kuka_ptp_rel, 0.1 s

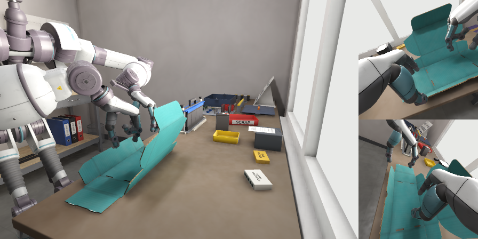R joints 81 31 -62 102 76 -67 -14, 671 57 117, -4 4 -100, 26 96 3, 30, tips 21 23 153, 22 93 154, 9 54 93. L joints 75 74 -71 136 30 -63 89, 577 243 101, 10 -24 -96, -98 -19 -6, 80, tips 21 -8 153, 30 -108 154, 6 -108 154. Torso joints 471. Base. Camera 1187 -389 364, -53 81 -26, 83 55 0

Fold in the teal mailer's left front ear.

R: PTP_REL {A1 -0.12, A2 -0.57, A3 -0.65, A4 -0.78, A5 -0.21, A6 -0.09, A7 -2.09}
R: GRIP(29.8)
L: PTP_REL {A1 0.01, A2 -0.02, A3 0.00, A4 0.03, A5 -0.01, A6 -0.06, A7 0.01}
L: GRIP(80.5)
